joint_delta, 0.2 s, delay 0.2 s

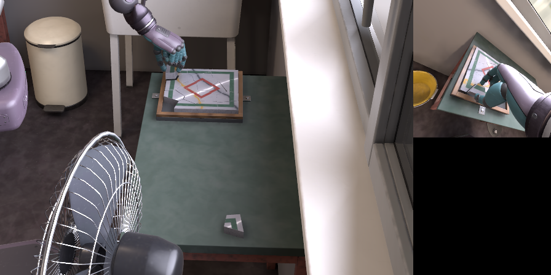R joints -70 61 -48 101 19 15 53, 538 220 61, 2 -2 -100, 92 -39 3, 14, tips 15 27 124, 16 67 125, 7 45 62, -10 43 56, -22 41 51. Torso joints 693. Base. Camera 235 -1382 1052, 20 77 -60, 97 -24 1

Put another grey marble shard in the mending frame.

R494524496490505507515486t501515496i502485496m500500500r500499500l500500500 B500500500
